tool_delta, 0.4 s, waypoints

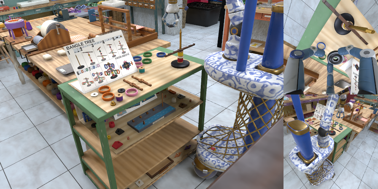R 182 445 1651, -2 100 0, -67 -1 -75, 41, tips 0 -25 133, 27 13 134, -27 13 134. Base. Camera 1560, -4 51 86, 100 7 0

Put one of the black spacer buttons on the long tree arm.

R574529436500501473485t500500499i472496484m528496483 B500500500
